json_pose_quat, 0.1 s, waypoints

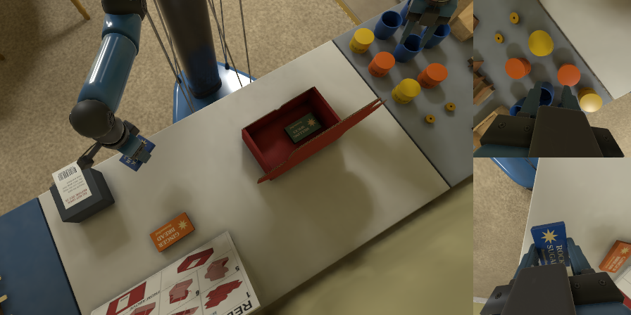R 313 -373 98, 0 0 -100, 90 44 0, 54. L 464 447 144, 21 -1 -98, -79 -59 -16, 40. Base. Camera 649 -235 804, -24 12 -96, 53 85 -3
{"right": {"position": [0.313, -0.373, 0.098], "rotation": [0.001, 0.531, 0.847, 0.000], "gripper": 0.054}, "left": {"position": [0.464, 0.447, 0.144], "rotation": [0.044, -0.885, 0.453, -0.094], "gripper": 0.040}, "base": [0.000, 0.000, 0.000]}

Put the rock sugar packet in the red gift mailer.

{"right": {"position": [0.317, -0.365, 0.104], "rotation": [0.000, 0.535, 0.845, -0.002], "gripper": 0.041}, "left": {"position": [0.463, 0.448, 0.144]}, "base": [0.000, 0.001, 0.000]}
